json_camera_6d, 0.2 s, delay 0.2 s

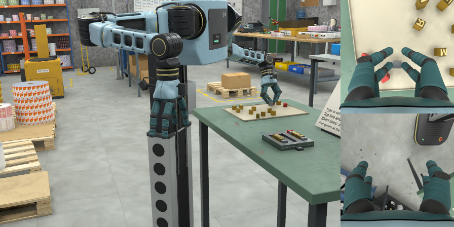R -1 36 1044, 4 97 25, 46 -24 85, 112, tips 19 -66 131, 19 66 131, -19 66 131, -19 -66 131. L 543 -71 2016, 12 98 -17, -98 9 -18, 15, tips 19 16 131, 19 -16 131, -19 -17 132, -19 17 132. Base. Camera 1369, -4 -97 -25
{"right": {"position": [-0.001, 0.036, 1.044], "rotation": [-0.885, -0.082, 0.459, 0.465, -0.240, 0.852], "gripper": 0.112, "thumb": [0.019, -0.066, 0.131], "index": [0.019, 0.066, 0.131], "middle": [-0.019, 0.066, 0.131], "ring": [-0.019, -0.066, 0.131]}, "left": {"position": [0.543, -0.071, 2.016], "rotation": [0.164, -0.190, -0.968, -0.979, 0.091, -0.183], "gripper": 0.015, "thumb": [0.019, 0.016, 0.131], "index": [0.019, -0.016, 0.131], "middle": [-0.019, -0.017, 0.132], "ring": [-0.019, 0.017, 0.132]}, "base": [0.000, 0.000, 0.000]}

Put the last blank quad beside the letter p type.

{"right": {"position": [-0.001, 0.036, 1.044], "rotation": [-0.885, -0.083, 0.459, 0.465, -0.241, 0.852], "gripper": 0.112, "thumb": [0.019, -0.066, 0.131], "index": [0.019, 0.066, 0.131], "middle": [-0.019, 0.066, 0.131], "ring": [-0.019, -0.066, 0.131]}, "left": {"position": [0.518, -0.087, 1.939], "rotation": [-0.216, -0.172, -0.961, -0.974, -0.035, 0.225], "gripper": 0.016, "thumb": [0.019, 0.016, 0.131], "index": [0.019, -0.015, 0.131], "middle": [-0.019, -0.012, 0.130], "ring": [-0.019, 0.012, 0.130]}, "base": [0.000, 0.000, 0.000]}
